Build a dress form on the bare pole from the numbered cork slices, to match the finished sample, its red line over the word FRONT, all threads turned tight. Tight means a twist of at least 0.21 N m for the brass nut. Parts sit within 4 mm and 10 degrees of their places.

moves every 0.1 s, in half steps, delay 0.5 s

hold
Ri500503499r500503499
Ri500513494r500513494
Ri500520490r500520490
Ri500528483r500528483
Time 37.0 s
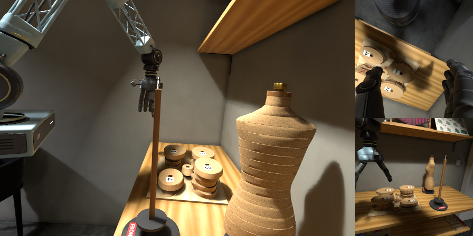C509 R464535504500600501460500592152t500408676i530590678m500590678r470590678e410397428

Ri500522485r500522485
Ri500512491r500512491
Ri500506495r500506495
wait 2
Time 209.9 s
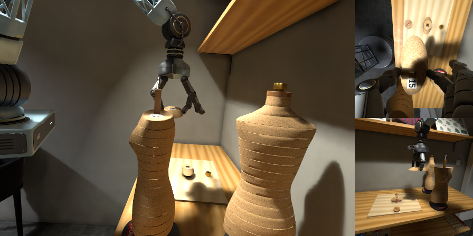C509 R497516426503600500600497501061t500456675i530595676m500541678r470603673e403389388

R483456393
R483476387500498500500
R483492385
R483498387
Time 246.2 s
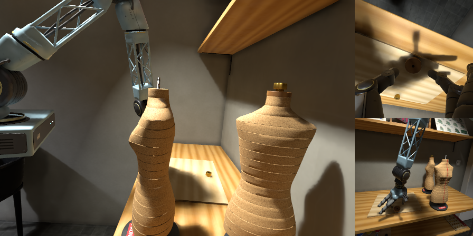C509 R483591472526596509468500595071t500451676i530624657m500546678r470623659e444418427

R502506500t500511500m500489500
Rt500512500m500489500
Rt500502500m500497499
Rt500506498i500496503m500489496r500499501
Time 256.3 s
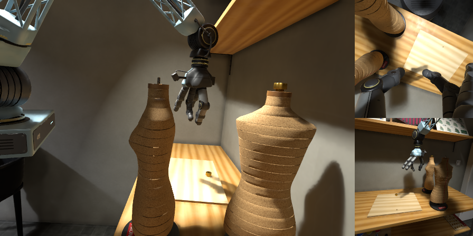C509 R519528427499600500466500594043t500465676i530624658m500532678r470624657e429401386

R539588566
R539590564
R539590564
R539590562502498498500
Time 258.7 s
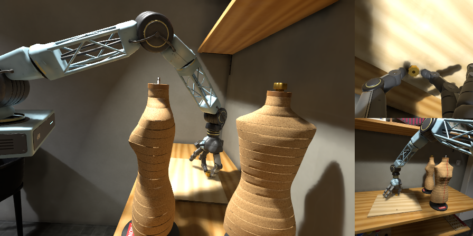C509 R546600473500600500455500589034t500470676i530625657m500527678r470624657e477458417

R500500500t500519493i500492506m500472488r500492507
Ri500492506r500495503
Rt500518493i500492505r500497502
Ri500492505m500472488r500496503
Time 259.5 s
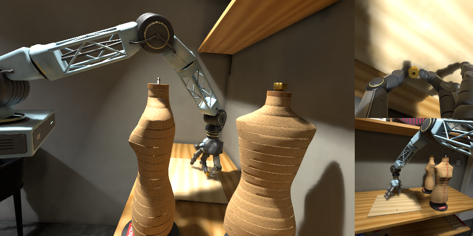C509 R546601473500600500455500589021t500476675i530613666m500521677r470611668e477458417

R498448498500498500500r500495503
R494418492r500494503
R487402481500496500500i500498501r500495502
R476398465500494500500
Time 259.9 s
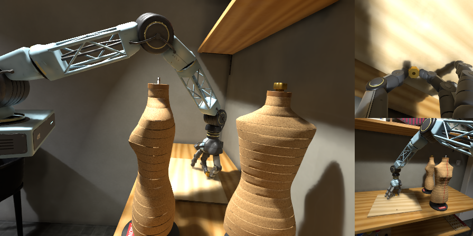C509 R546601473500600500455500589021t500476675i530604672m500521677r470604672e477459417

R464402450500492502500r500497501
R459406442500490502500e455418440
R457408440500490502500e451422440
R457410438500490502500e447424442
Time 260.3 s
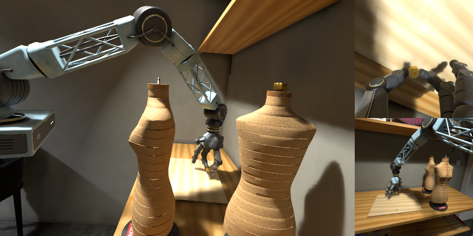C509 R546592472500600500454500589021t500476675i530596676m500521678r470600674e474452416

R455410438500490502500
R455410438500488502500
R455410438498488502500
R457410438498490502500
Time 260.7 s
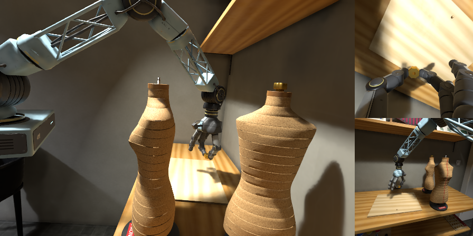C509 R539572464501600500449500586021t500476675i530595676m500521678r470596676e465435406

R457410438500490502500
R457410438500490502500
R457410438500490502500
R457410440500490504500
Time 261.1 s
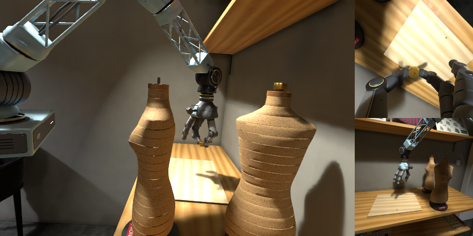C509 R530554451501600501443500582021t500476675i530595676m500521678r470596676e453419395

R457410438500488504500
R457410436500488502500
R455410438500490502500
R455410440500490502500
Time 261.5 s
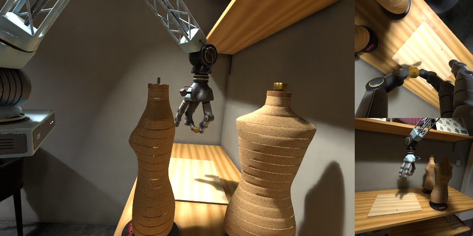C509 R521536439501600500437501577021t500476675i530595676m500521678r470596676e438406387

R457410440498490502500
R457412436498490502500
R457414432500490502500
R460422422500488502500
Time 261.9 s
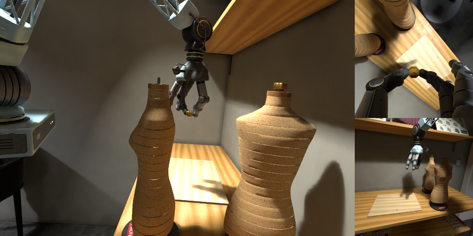C509 R512518427501600501431500572021t500476675i530595676m500521678r470596676e420396381

R464434412500488502500
R470450403500488502500
R475466397500488502500
R482482407500490502500
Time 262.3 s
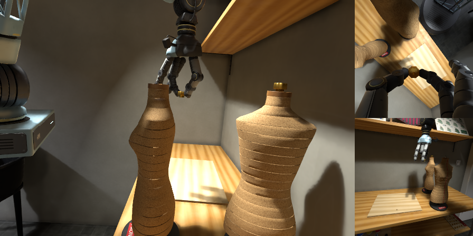C509 R503500414501600500426501567021t500476675i530595676m500521678r470596676e400389382

R487494425498492502500
R496500460
R499500486
hold
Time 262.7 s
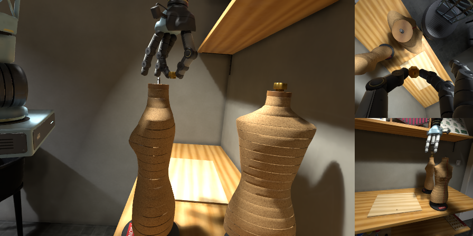C509 R495487398501600500420500560021t500476675i530595676m500521678r470596676e385385386

hold
R498500498
R487500479
R476498465
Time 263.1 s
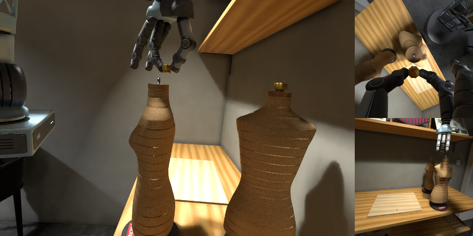C509 R493484382500600500417500555021t500476675i530595676m500521678r470596676e382384386

R474498463
R481502473
R493508486
R496512496
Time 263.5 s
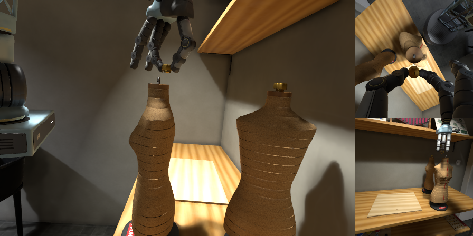C509 R493484382500600500417500555021t500476675i530595676m500521678r470596676e382384386

R498514500
R500512500
R500512500
R500512500
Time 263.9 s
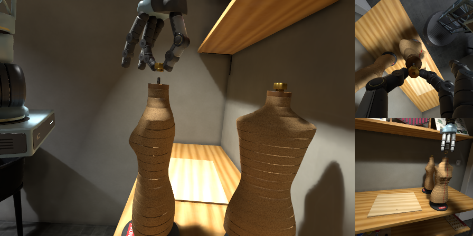C509 R488485376500600500417500556021t500476675i530595676m500521678r470596676e378384388

R500512500
R500514500
R500518500
R500518502
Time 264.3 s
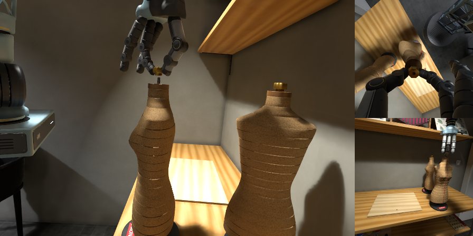C509 R488487375500600500417500556021t500476675i530595676m500521678r470596676e379384388

hold
R498502500
hold
hold
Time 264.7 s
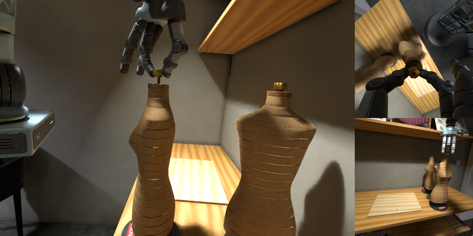C509 R488489375500600500417500556021t500477675i530595676m500521677r470596676e379384387

hold
R500502498
R500504498
hold
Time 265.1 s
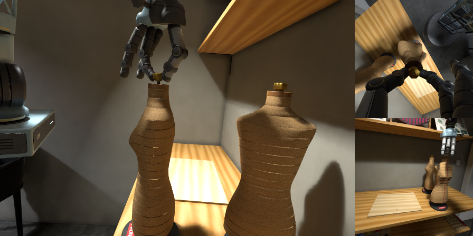C509 R488491375500600500417500556021t500476675i530595676m500521678r470596676e380384387

hold
R498500500
hold
hold
R498502498
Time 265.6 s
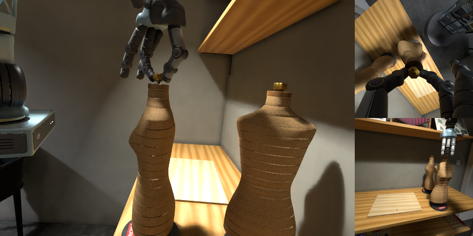C509 R488491375500600500417500556021t500477675i530595676m500521678r470596676e380384387

R498504498
hold
hold
R498502498
hold
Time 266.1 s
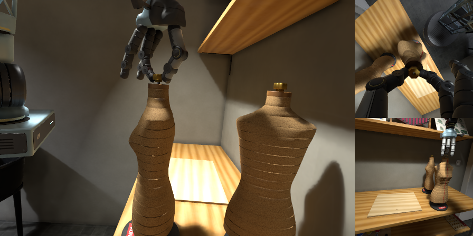C509 R488492375500600500417500556021t500477675i530595676m500521678r470596676e380384387

hold
R498502498500534500500t500516494m500475490r500499501
R498502498500568500500t500514495m500477491
R498502498500586500500t500513495m500479492
R498502500500588500500t500513496m500480493r500499500
R498502500498588500500t500512496m500481493
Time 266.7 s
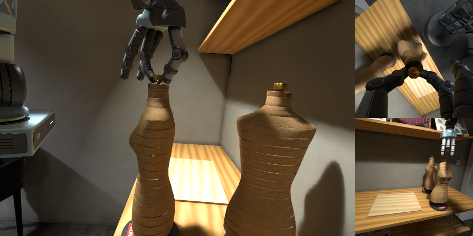C509 R488492376500600500417500555021t500476675i530595676m500521677r470596676e381384386

R498502500498588500500m500482493
R498502500498588500500m500483494
R498502500500588500500t500512496
R498502500500588500500
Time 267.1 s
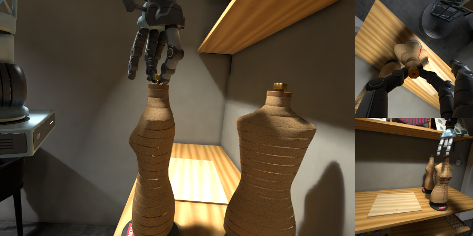C509 R488492375500600500442500582021t500476675i530595676m500521677r470595677e381384386

R498502500500588500500
R498502502500586500500
R498502502500586500500m500484494
R500502502500588500500
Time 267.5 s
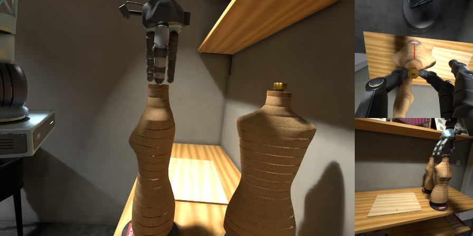C509 R488492375500600500500500600022t500475675i530595676m500521677r470594676e381384387

R500502502500588500500
R500502502500588500500
R500502502500588502500
R500502502500586502500
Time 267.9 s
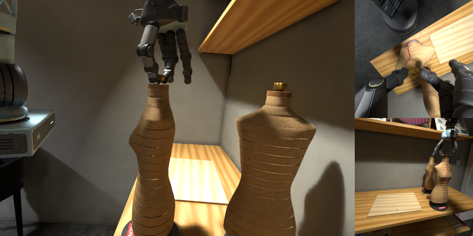C509 R488492375500600500557500582022t500475675i530595676m500521677r470594676e381384387

R500502502500586500500t500506498m500492497
R500502504498588500500t500501500m500500501
R502502504498582500500t500499500m500501500
R502502502500554500500
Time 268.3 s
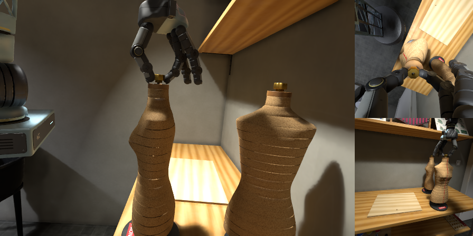C509 R488492375501600500594499534022t500475676i530595676m500520677r470594676e381384387

Rt500499499m500500499
Rm500501500
Rt500498500m500503500
Rt500498500
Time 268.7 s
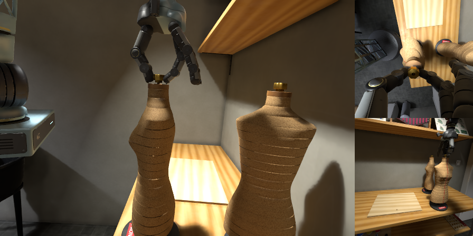C509 R488492375500600500597500474023t500475676i530595676m500522678r470594676e381384387

R500496500t500498500m500503500
R500490500t500499500i500502499m500501500r500502499
R500488500500482500500i500515492m500501500r500515492
R502492500500450500500i500522487m500501500r500517491
R502496500500424500500i500522486r500517490
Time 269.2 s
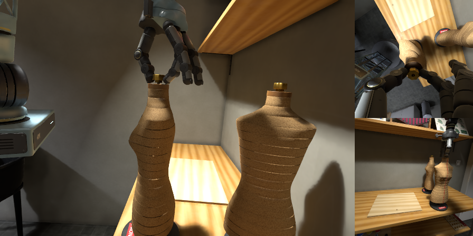C509 R488492375500600500588500452028t500472675i530595676m500523677r470594676e381384387

R500500500500414500500i500514489r500515489
R498500502500412500500i500509493r500513490
R500500502500412500500
R500500502500412500500r500505496
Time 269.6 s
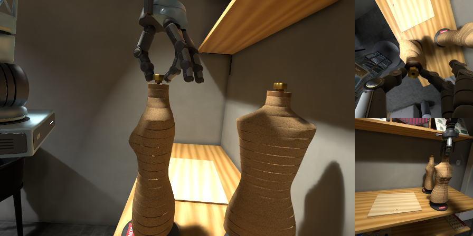C509 R488491375500600500590500456032t500470676i530599675m500526678r470598675e380384388

R500500500500414500500i500504496m500501500
R498500500500414500500r500502499
R500500500500414500500i500504497
R500500500500414500500i500503497
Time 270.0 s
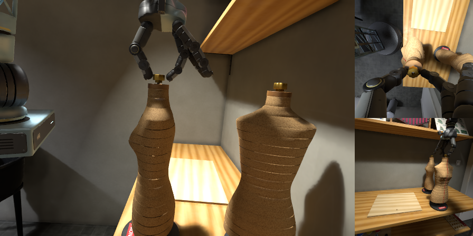C509 R488490375500600500599500511032t500470676i530619662m500526678r470619661e380384388

R500500500500414500500i500503497
R498500500500414500500
R498500500500414502500
R498500500500412500500t500501500m500499500
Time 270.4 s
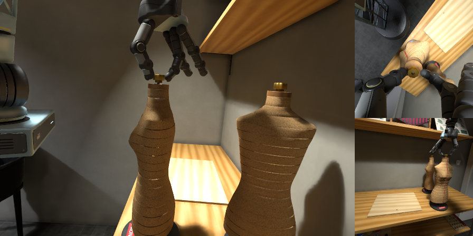C509 R488490375500600500574500567033t500470676i530621660m500527678r470624657e380384388

R500500500502412500500t500505500m500495500
R498500500502414500500t500508500m500492500
R500498500500438500500t500501500m500499500
Rt500502499i500498502m500497499r500497502
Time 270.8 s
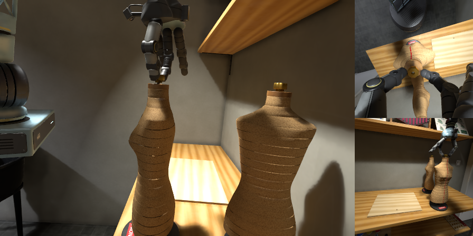C509 R488491375501600500522500597033t500470676i530624657m500527678r470625657e380384388

Rt500506497i500493506m500491496r500494505
Rt500510496m500486494r500493506
R500500500500500500500i500492506m500487495r500492506
Rt500511497i500492506m500486496r500492506
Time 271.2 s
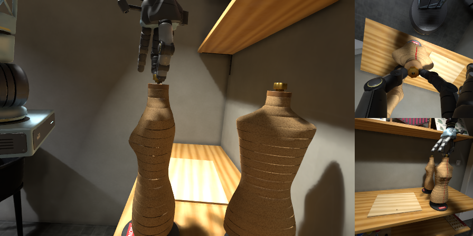C509 R488490375500600501461500592027t500473676i530624657m500523678r470625657e380384388

Ri500492506r500492506
R500498500500510500500i500492505r500492505
R500500500500542500500i500492505m500486495r500492505
R500500502500572500500i500492505r500492505
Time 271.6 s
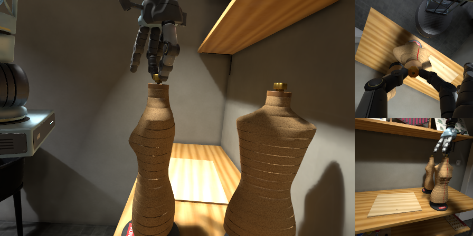C509 R488490375500600500450500587023t500474675i530619662m500521676r470620661e380384388

R500500502500586500500i500492505r500492505
R500500502500586500500i500493504r500492504
R502500500500586500500
R502500500500588500500
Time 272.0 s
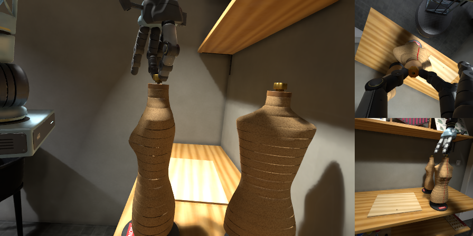C509 R488490375500600500452500588022t500475675i530610668m500521677r470610668e380384388

R502500500500588502500i500498501r500497501
R502500500500588502500
R502500500498588500500
R500500500498588500500
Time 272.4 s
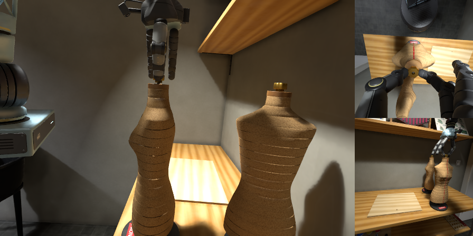C509 R488490375500600500505500600022t500475675i530601674m500521677r470600674e380384388

R500500500500586500500
R502500500500586500500
R502500500500588500500
R502500500500588500500
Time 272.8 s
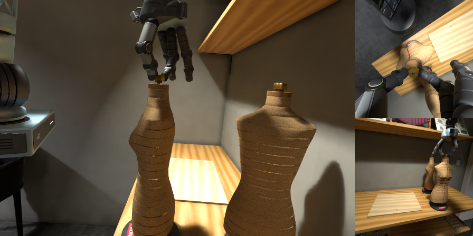C509 R488490375500600501562500578022t500475675i530598675m500520677r470596676e381384388

R500500500500588500500
R500500500498586500500
R500500500498586500500
R500500500500588500500
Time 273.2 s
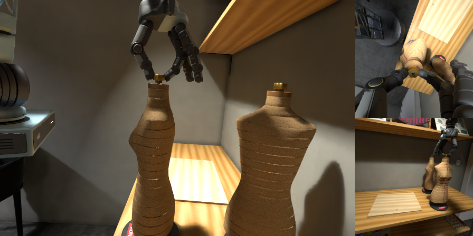C509 R488490375500600500596500528022t500475675i530598676m500520677r470595676e380384388

R500500500500588500500
R500500500500588500500
R500500500500586500500
R500500500500586500500
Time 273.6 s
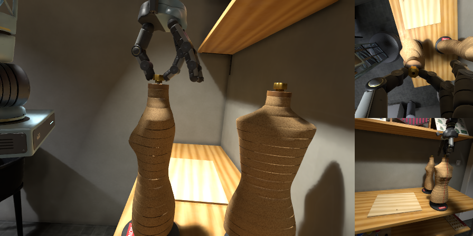C509 R488491375500600500594500467022t500475675i530598676m500520677r470595676e380384388

R500500500500588500500
R500500500500588500500
R500500500500588500500
R500500500498586500500
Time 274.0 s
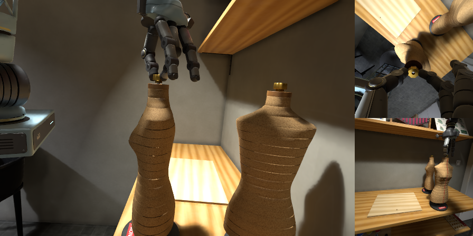C509 R488491375500600500557500418022t500475675i530598676m500520677r470595676e380384388

R500500500498586500500
R500500500500588500500
R500500500500588500500
R500500500500588500500t500507498m500491497
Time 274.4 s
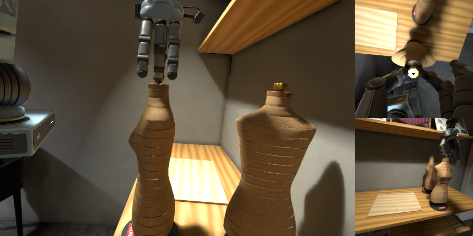C509 R488491375500600500499500400022t500475675i530598676m500520677r470595676e380384389

R500500500500588500500t500502499m500498499
R500500500500586500500t500499500m500501500
R500500500500562500500
R500500500500528500500t500499500
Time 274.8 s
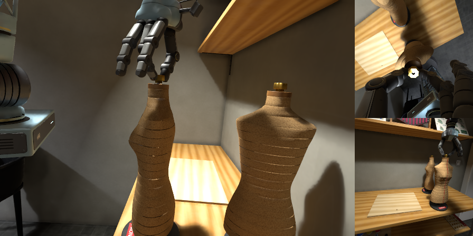C509 R488491375500600500442500419022t500475675i530598676m500521677r470595676e380384389

R498500500500506500500t500499500m500501500
Rt500498500m500502500
R500500500t500498500
R500500500500490502500t500498500m500501500
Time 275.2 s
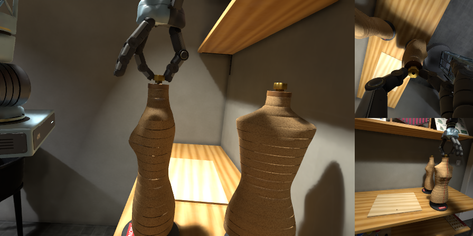C509 R488491375500600500405501468024t500474676i530598676m500522677r470595676e380384389

R500500500500458500500t500499500i500502499r500502499
R500500498500428500500i500514492m500501500r500515492
R500500498500414500500i500516490m500502501r500517491
R502500498500412500500i500515490r500516490
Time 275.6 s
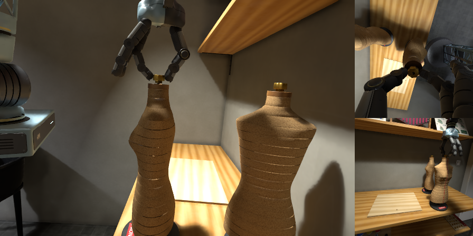C509 R487491375501600500402501480028t500472676i530598676m500523677r470595676e380384389

R502500500500412500500i500513490m500502501r500515490
R500500500500412500500i500511492m500501500r500512491
R500500500502412500500i500508494m500501500r500508493
R502500500502412500500i500504496r500503497
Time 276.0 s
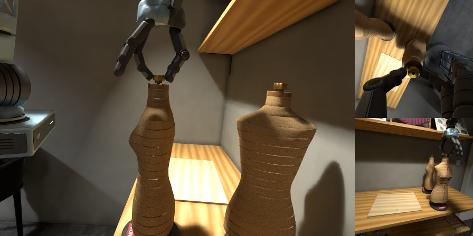C509 R487491375500600500410500456030t500471676i530601674m500524677r470599674e380384389

R502500498500412500500i500502498r500505496
R500500500500412500500r500503497
R500500500500412500500r500504496
R502500500502412500500
